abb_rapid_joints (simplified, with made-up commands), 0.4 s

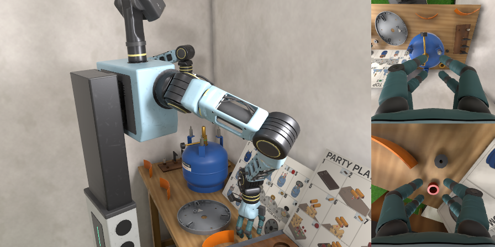R joints 53 66 -113 110 -134 47 -128, 279 -295 743, 0 0 -100, 97 23 0, 38, tips 19 -27 131, 19 27 131, -19 27 131, -19 -27 131. L joints 79 58 -65 125 94 -106 -40, 382 201 1116, -1 0 -100, 26 96 0, 23, tips 19 19 131, 19 -19 131, -19 -19 131, -19 19 131. Torso joints 787. Base. Camera -416 -951 1466, 53 79 -31, 82 -57 -5
T_ROB_R: MoveAbsJ [53.4,66.1,-112.9,110.2,-134.0,47.0,-127.7], v10, fine, tool0;
T_ROB_R: g_MoveTo 37.5;
T_ROB_R: Set_thumb [18.6,-26.7,131.2];
T_ROB_R: Set_index [18.6,27.0,131.3];
T_ROB_R: Set_middle [-18.6,27.0,131.3];
T_ROB_R: Set_ring [-18.6,-27.2,131.0];
T_ROB_L: MoveAbsJ [78.6,58.3,-65.5,124.6,94.0,-105.7,-39.7], v10, fine, tool0;
T_ROB_L: g_MoveTo 22.5;
T_ROB_L: Set_thumb [18.5,19.4,131.4];
T_ROB_L: Set_index [18.6,-19.4,131.1];
T_ROB_L: Set_middle [-18.6,-19.0,131.2];
T_ROB_L: Set_ring [-18.6,19.3,131.0];
Set_torso [786.9];
Set_base [0.0,0.0,0.0];

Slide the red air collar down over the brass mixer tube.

T_ROB_R: MoveAbsJ [51.8,61.8,-114.5,105.3,-135.7,44.2,-125.2], v60, fine, tool0;
T_ROB_R: Set_thumb [18.6,-26.6,131.3];
T_ROB_R: Set_index [18.6,27.0,131.4];
T_ROB_R: Set_middle [-18.6,27.0,131.4];
T_ROB_R: Set_ring [-18.6,-26.9,131.4];
T_ROB_L: MoveAbsJ [78.6,58.3,-65.4,124.6,94.1,-105.8,-39.7], v10, fine, tool0;
T_ROB_L: g_MoveTo 22.8;
T_ROB_L: Set_thumb [18.5,19.4,131.5];
T_ROB_L: Set_index [18.6,-19.5,131.3];
T_ROB_L: Set_middle [-18.6,-19.4,131.3];
T_ROB_L: Set_ring [-18.6,19.6,131.1];
